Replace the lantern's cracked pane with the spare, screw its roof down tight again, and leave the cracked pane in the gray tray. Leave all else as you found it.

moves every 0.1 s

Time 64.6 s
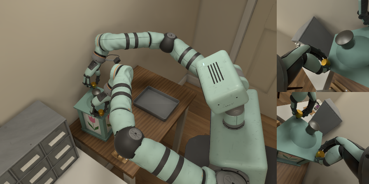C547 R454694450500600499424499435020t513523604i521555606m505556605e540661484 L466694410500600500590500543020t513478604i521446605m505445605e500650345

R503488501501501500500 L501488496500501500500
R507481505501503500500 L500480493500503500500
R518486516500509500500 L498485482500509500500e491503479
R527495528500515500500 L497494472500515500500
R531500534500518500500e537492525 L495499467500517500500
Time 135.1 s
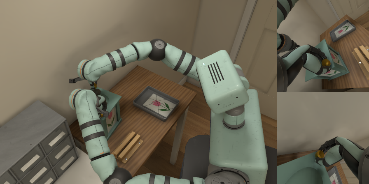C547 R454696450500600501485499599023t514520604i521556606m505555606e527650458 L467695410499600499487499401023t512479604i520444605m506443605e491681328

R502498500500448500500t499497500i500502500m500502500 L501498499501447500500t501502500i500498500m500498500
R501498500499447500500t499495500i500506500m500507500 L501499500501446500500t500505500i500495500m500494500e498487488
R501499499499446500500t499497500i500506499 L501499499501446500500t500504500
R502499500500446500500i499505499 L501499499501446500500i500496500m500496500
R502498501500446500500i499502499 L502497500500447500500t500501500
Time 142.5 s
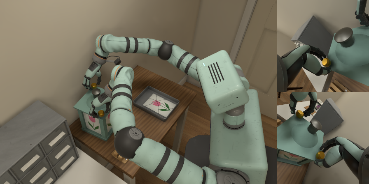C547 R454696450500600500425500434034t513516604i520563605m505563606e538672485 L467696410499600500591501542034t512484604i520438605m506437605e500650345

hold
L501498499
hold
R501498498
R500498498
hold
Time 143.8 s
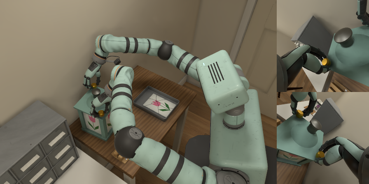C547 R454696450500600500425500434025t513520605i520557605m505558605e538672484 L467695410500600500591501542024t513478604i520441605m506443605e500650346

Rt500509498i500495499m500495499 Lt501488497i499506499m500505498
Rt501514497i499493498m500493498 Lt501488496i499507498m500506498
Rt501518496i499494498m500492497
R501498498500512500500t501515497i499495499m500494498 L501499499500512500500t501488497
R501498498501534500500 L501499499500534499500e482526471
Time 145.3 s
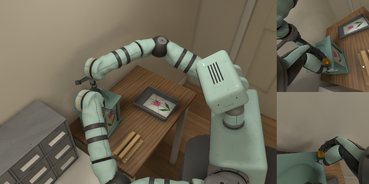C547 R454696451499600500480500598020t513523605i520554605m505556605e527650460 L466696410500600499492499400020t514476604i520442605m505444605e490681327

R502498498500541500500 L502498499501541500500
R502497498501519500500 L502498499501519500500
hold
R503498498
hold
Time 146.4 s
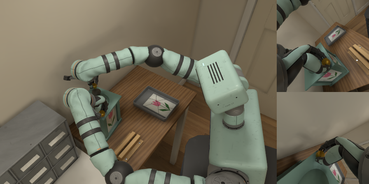C547 R453696450500600500517500598020t513523605i520555605m506556605e522651447 L467696410500600500456500410020t513476604i520442605m505444605e492679334

Rt501510498i498495499m500494498
Rt501508498i499496499m500495498 Lt500492498i500505499m500505499
R503498499500499500500t500503500i500499500m500498500 Lt500497500i500502500m500502500
R503499499500495500500t501500500i501500500m500501500 L503499499500495500500t500501500i500499500m500499500
R502499499500479500500t500499500i500501500 L503499499500478500500t500501500i500499500m500499500
R502499499500461500500t500498500i500502500m500502500 L502499499499461501500t500502500i500498500m500498500
R502498499500451500500t499498500i500502500m500502500 L501499499500452500500t501502500i500497500m500498500e497503474
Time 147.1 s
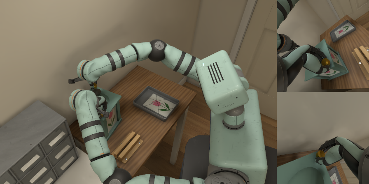C547 R454696450500600501485500599024t514521605i521557606m505558606e526650458 L467696410500600499487499401024t512478604i520441605m505442605e491681327

R502498500500448500500t499495500i500505500m500506500 L501498499501447500500t501504500i500496500m500496500
R501498500499447500500i499506499m500506499 L502498499500446500500
R501499500499446500500i499504500m500503500 L502499500500446500500t500504500i500499500e500479500
R502499501499446500500 L501499500501446500500
R501499501499446500500m500499500 L501498500501446500500t500502500
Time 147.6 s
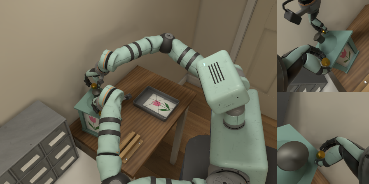C547 R454696450500600501408500538034t513517605i520563606m505564606e538660482 L467696409500600500578500438032t513482604i520437605m505438605e490671323

R501499500499446500500 L501498500500446500500
R501499500499446500500 L501498500499446500500
R500499500499446500500 L502497499499446501500
R500499500499450500500 L502497499500449501500
R501499499499469500500 L501497499500468501500
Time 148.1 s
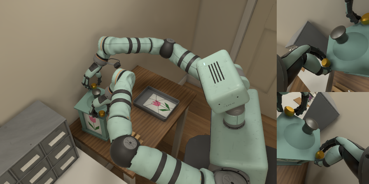C547 R454696451500600501419500441034t513516605i520563606m505563605e539671485 L467696410500600500594500534033t513483604i520438605m505438605e498651343

hold
R501498497500498500500
hold
hold
hold
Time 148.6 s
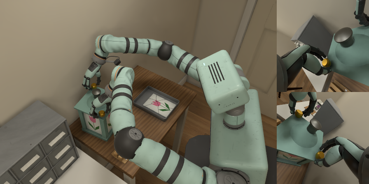C547 R454696450499600500425500434034t513516605i520563606m505563605e538672484 L467696410499600500591501542033t513483604i520438605m505438605e500649345

L501498499
R501499499
R501499499
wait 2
Rt500507500i500494500m500494500 Lt500494500i500505500m500506500
Rm500489500 Lt500490500i500511500m500511500
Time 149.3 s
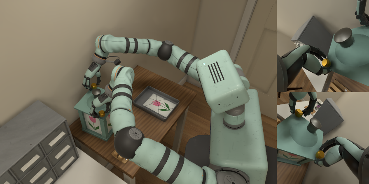C547 R454696451499600500425500434029t513519605i520560606m505560605e538672484 L467696410499600500591501542029t513481605i520440605m505440606e500649345

Ri500494500m500492500 Lt500496499i500501500m500502499
Rt500501500i500493500m500494500 Lt500493498i500501499m500502498
Rt500505499i500497499m500498499 Lt501489497i499502499m500502498
Rt501510497i499496498m500496498 Lt501487497i499504499m500504499
Rt501516496i499495498m500494497 Lt501488497i499505499m500504499
Rt501513496m500495497 Lt501488497m500505499
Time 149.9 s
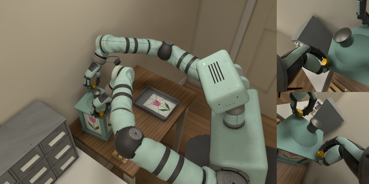C547 R454696451499600500425500434021t513522605i520556605m506555605e538672484 L467696410499600500591501542021t513477604i520443605m505444604e500649345

R501498499500513500500 L501499498500512499500t501488497i500506499
R501498499500535500500e511486509 L501499498500534499500
R501498498501548500500t501512497m499494498 L501499498500548500500m500505498
R501498498500552500500t501513496i499493498m499493498 L501499498501553500500m500506498
R501498498499553501500 L501499499501554500500e486546466
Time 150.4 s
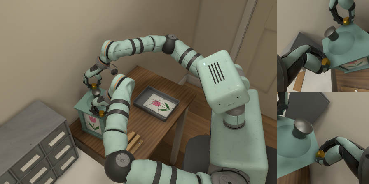C547 R454696451500600500400500493021t512523604i520556605m505556605e542664487 L467696410500600500598500479020t513476604i520443605m505444605e492662330

R501498499500554501500t502514496i499494498 L501499499500554500500
R501498499500554500500 L501499499500554500500
R501498499500553500500 L501499499501553500500
R501498499501554500500 L501499499501553499500
R501498499501554500500 L501499500500554499500
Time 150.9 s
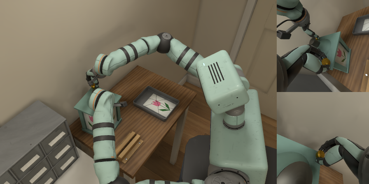C547 R454696451499600499443500582020t512522604i520555605m505555605e532653471 L467696410500600499533499406020t513476604i521443605m505444605e490679322

R501498499501554500500 L501499500500554500500
R501498500500554499500 L502499500500554500500
R501497499500541499500 L502499500501541500500
R501497498501519500500t504515496i499496499m500495498 L502499500501519500500
L503498499
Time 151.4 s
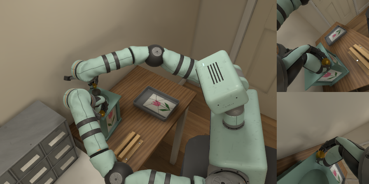C547 R453696451499600500518500598021t511522604i520555605m505555605e523651448 L467696410500600501456501410020t513476604i521443605m505444605e492679334

R503497499
hold
hold
R503497499500498500500t502508499i500497500m500497499 L502499499t500495499i499503499m500503499
R503497499500494500500t499500500i501500500m500499500 L503499499499495500500t500501500i500501500m500501500
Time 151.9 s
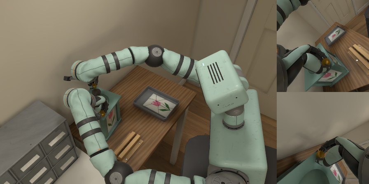C547 R453696450499600501517499599021t512522604i520555605m505555605e523651448 L467696410500600501456501410020t513476604i520443605m505444605e492679334

R503497500499479499500t500499500i500501500m500501500 L503499499499478500500i500499500m500499500e498509487
R502498500499461499500t500499500i500502500m500502500 L502499499500460500500t501501500i500498500m500498500
R502498499500451500500t500498500i499502500m500503500 L501499499500451500500t501502500i500497500m500498500
R502498499500447500500t500498500i500503500m500504500 L501499500500447500500t501503500i500497500m500497500
R502499500499445499500t500496500i500505500m500505500 L501499500501445501500t500505500i500496500m500496500
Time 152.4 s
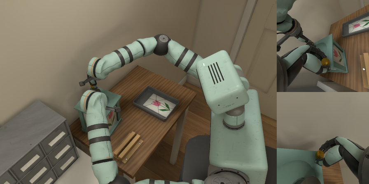C547 R454696450500600501448499585027t512519605i520558605m505558605e531652469 L467696410500600499527499404026t513479604i521440605m505441605e490679322

R501499500499445500500i500505500 L501498500501446501500t500505500i500497500e500479499
R501498500500445500500i500503500m500503500 L502498500501446500500
R502498500500445500500 L502498500500446500500m501500500
R502499500499446500500 L501498500500446500500
R501499500499446500500 L501498500500446500500
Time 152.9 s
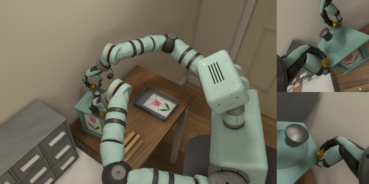C547 R454696450500600501400500498034t512516605i520562605m505562605e542664486 L467696410501600500597499475034t513484604i521437605m505437605e492663329

R500498500499445500500 L501497499499446501500
R500498499499449500500t501500500 L501497499499449501500
R501499498499468501500 L501496499500469501500
L502496498500490501500
hold
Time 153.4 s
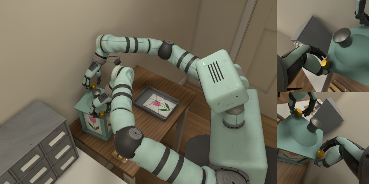C547 R454696451499600500425499434034t513516605i520562605m505562605e539671485 L467696410499600500591501542034t513484604i521437605m506438605e500649345

R501497498500500500500
R501498499 L501499499
hold
hold
hold
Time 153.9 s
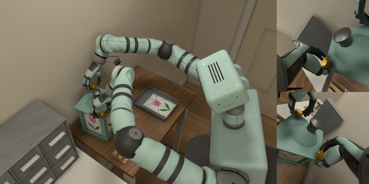C547 R454696451499600500425499434034t513516605i520562605m505562605e539671485 L467696410499600500591501542034t513484604i521437605m506438605e500649345

L501499498
hold
R501498498
L501499499
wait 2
Rt500506500i500495500m500495500 Lt500495500i499506500m500505500
Rt500511500i500489500m500489500 Lt500489500i499511500m500511500
Rt500504500i500498500m500498500 Lt500496500i499502500m500502500
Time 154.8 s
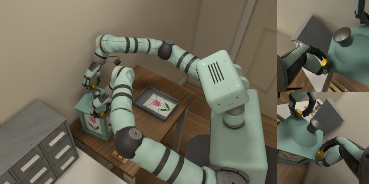C547 R454696450499600500425499434026t513520605i520558605m505558605e538671485 L467696410499600500591501542026t513480604i520442605m506442605e500649345

Rt500501500i500499500m500499500 Lt500492499i500502499m499502499
Rt500503499i500498499m500497499 Lt501488497i500503499m499502498
Rt500509498i500494499m500494498 Lt501487496m500504498
R501498499t501513496i499492498m500492497 Lt501487497i499506499m500506499
Rt501513496i499492498m500492497
R501498499500512500500 L501498498500512499500t501488497
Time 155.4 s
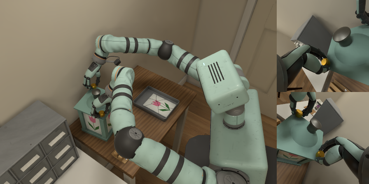C547 R454696450499600500425499434020t513524604i520556605m506557605e538671484 L467696410499600500591501542021t513477604i520444605m505444605e500649345

R501498499500534500500 L501499498500534499500m500505498e482525471
R502498498500549500500 L501499498500548500500i500506498
R502498498500553500500 L501499498501552500500
R501498499500553500500 L501499498501554500500
R501498499500554500500 L501499499500554500500
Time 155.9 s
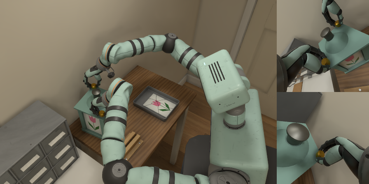C547 R454696450500600500401500513020t512524604i520555605m506557605e541662485 L467696410500600500592500460020t514477604i520443605m505444605e491666326

R501498499500554500500 L501499499500554500500e495539481
R501498499501553500500 L502498499501554500500
R501498499501554500500e475480456 L502498499501554500500
R502498500501554500500 L502499499500554500500
R502498500501553500500 L502498499500554499500
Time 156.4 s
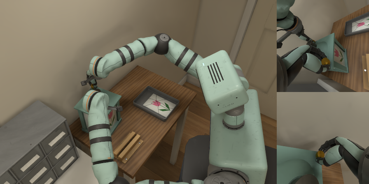C547 R454696450499600499461501592020t512523604i520555605m506556605e530650466 L467696410499600499513499401020t514476604i521442605m505443605e490681323

R502498500501553499500 L502498500500553499500
R502497499501541500500 L502498500501541500500
R502497498501519501500t503514497i499496499m499495499 L502498500501520500500
hold
L503498499
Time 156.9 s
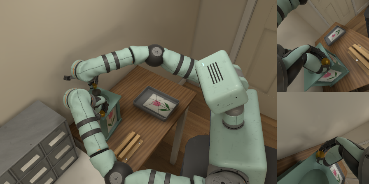C547 R453696450499600500517500598020t512523604i520555605m505556605e523650447 L467696410500600501456501410020t513476604i521443605m505444605e492679334

hold
hold
R503498500
R504498500
hold
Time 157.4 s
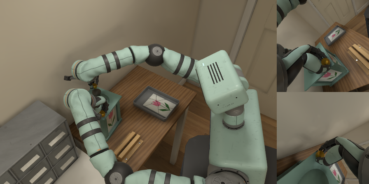C547 R454696450499600500517500599020t513523604i520555605m505556605e523650448 L467696410500600501456500410020t513476604i521443605m505444605e492679334

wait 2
Rt501507498i499497499m500497499 L502498499500499500500t500495499i499504499m500503499
R502498500500495500500t501500500i500500501m500499500 L502497499500495500500t500501500i500501500m500501500
R502499500500479500500t500499500i500501500m500501500 L502497499499478500500i500499500m500499500
R503499500500461500500t500499500i500502500m500502500 L502498499499461500500t500501500i500498500m500498500e497508476
R503499500500451500500t499498500i500502500m500503500 L501498499500451500500t501501500i500497500m500498500
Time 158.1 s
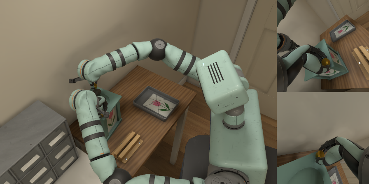C547 R454696450500600500485500599024t514521605i520557606m505557606e527649458 L467696410500600499487499401024t513478604i521442605m505442605e491681327

R502498500500447500500t499498500i500503500m500503500 L501498499501447500500t500503500i500497500m500498500
R501498500500446500500t500495500i500505500m500505500 L501499500501446501500t500504500i500496500m500496500
R501499500500446500500t500496500 L502499500500446500500t500504500i500498500m500497500
R501499500499446500500 L502498500501446500500t500504500e502474513
R501499501499446500500m501501500 L501497500501446500500
